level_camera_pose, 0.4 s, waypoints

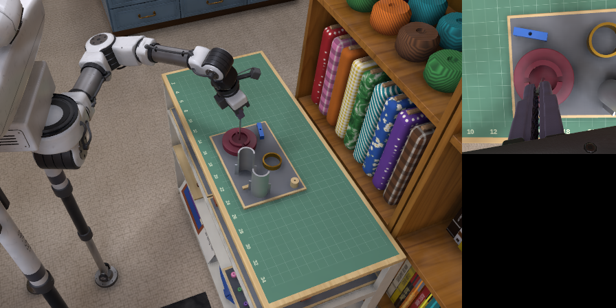R 31 947 972, 27 95 17, 52 1 -85, 4. Camera 1093, 0 76 65, 100 -1 0
R508737493527595517552501415004

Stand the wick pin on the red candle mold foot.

R508737493526595517552501415027
